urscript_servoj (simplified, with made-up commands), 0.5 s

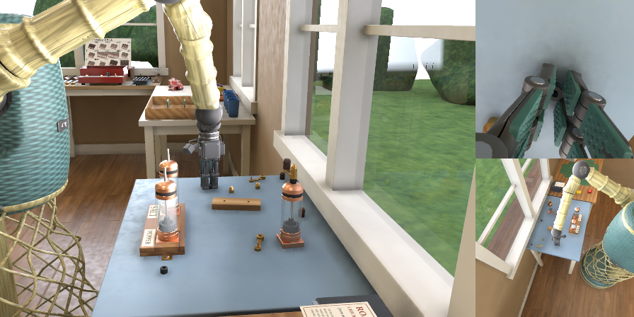R joints 121 -6 45 107 -61 -40 67, 576 183 821, 0 0 -100, -32 95 0, 11. Torso joints 614. Base. Camera 711 -1111 1310, -3 95 -30, 100 4 1
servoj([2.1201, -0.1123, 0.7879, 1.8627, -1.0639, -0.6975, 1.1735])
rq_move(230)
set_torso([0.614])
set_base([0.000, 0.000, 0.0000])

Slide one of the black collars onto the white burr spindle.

servoj([2.1701, -0.0662, 0.8108, 1.9106, -1.0438, -0.7208, 1.1598])
rq_move(254)
set_base([0.000, 0.000, -0.0003])
